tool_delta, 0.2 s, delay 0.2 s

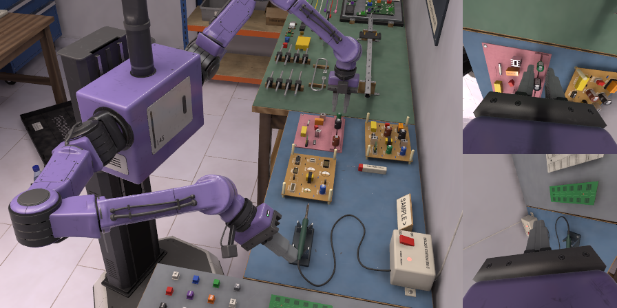R 116 795 706, 74 64 -18, -63 77 15, 0. L 357 886 1432, 0 100 0, 97 0 -25, 25. Base. Camera 1748, -1 60 80, 100 1 0

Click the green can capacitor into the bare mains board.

R500500500500500500500 L501500505500501500500
